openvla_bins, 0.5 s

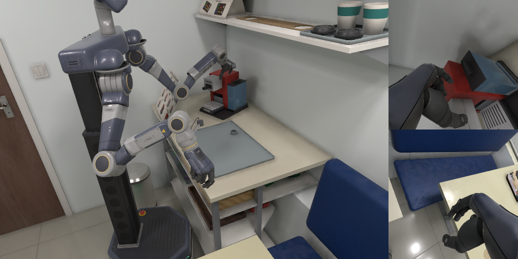R 21 183 1007, -14 81 57, 81 42 -40, 35, tips 15 21 125, 24 72 126, 6 72 125, -10 40 66, -22 39 59. L 194 -341 1731, -14 62 77, -71 48 -52, 48, tips 15 -4 125, 15 -89 125, 6 -44 74, -10 -40 66, -22 -39 59. Base. Camera 827, -9 -87 -48

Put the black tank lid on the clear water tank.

128 128 128 128 128 128 94 128 128 128 128 128 128 128 128 128 128 128 128 128 128 128 95 132 118 112 127 144 126 128 128 128 128 128 128 128 128 128 128 128 128 128 128 128 128 128 128
